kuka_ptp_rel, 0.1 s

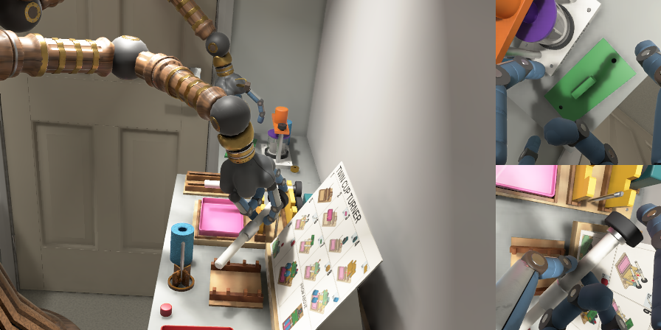R joints -48 83 93 106 -60 -89 -23, 756 -209 154, 32 18 -93, 79 -59 15, 14, tips 0 -16 178, 109 0 179, 0 18 179, 26 0 113. L joints 60 113 -133 97 -73 28 -75, 729 514 98, 34 -6 -94, -16 -99 0, 192, tips 0 107 179, 72 0 179, 0 -104 179, 26 0 114. Torso joints 360. Base. Camera 627 -1335 826, 7 90 -43, 100 -3 9

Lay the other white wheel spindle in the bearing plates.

R: PTP_REL {A1 0.76, A2 1.31, A3 0.60, A4 -1.61, A5 -1.66, A6 -0.59, A7 4.05}
R: GRIP(0.0)
L: PTP_REL {A1 -0.02, A2 -0.02, A3 -0.04, A4 0.00, A5 -0.05, A6 -0.04, A7 0.04}
L: GRIP(192.2)
